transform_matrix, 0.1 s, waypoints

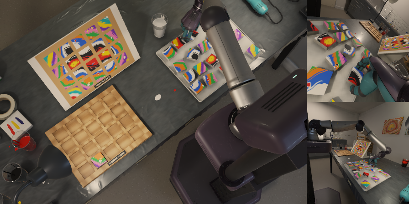R 582 -121 23, 0 0 -100, -36 93 0, 54, tips 15 12 124, 23 81 126, 7 81 125, -10 41 66, -21 39 59. Base. Camera -64 463 1448, 29 -17 -94, -51 -86 0
matrix: -0.932 -0.361 0.003 0.582 -0.361 0.932 -0.001 -0.121 -0.002 -0.002 -1.000 0.023; gripper: 0.054; thumb: 0.015 0.012 0.124; index: 0.023 0.081 0.126; middle: 0.007 0.081 0.125; ring: -0.010 0.041 0.066; little: -0.021 0.039 0.059
base: 0.000 0.000 0.000

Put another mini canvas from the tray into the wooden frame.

matrix: -0.928 -0.372 0.000 0.582 -0.372 0.928 -0.002 -0.121 0.000 -0.002 -1.000 0.023; gripper: 0.049; thumb: 0.015 0.015 0.124; index: 0.023 0.079 0.126; middle: 0.007 0.078 0.125; ring: -0.010 0.040 0.066
